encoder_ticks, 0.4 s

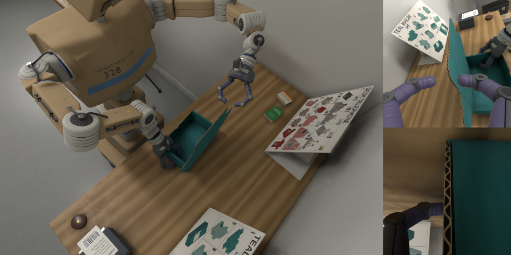R joints 104 12 -116 104 -62 -35 87, 511 -121 853, 64 4 -76, -4 100 2, 4, tips 0 -9 129, 0 12 129. L joints 105 33 -81 70 -50 34 144, 560 92 1118, 26 -84 -47, -94 -11 -32, 29, tips 0 23 130, 0 -23 130. Torso joints 428. Base. Camera 694 -359 1755, -24 40 -88, 76 64 8
3227,2186,732,3229,1342,1650,3043,4,0,-9,129,0,12,129,3248,2422,1121,2839,1484,2430,3689,29,0,23,130,0,-23,130,428,0,0,2048

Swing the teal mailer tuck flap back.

3207,2177,712,3233,1349,1594,3059,0,0,7,118,0,-12,112,3220,2387,1131,2840,1501,2391,3702,18,0,18,130,0,-15,130,427,0,0,2048
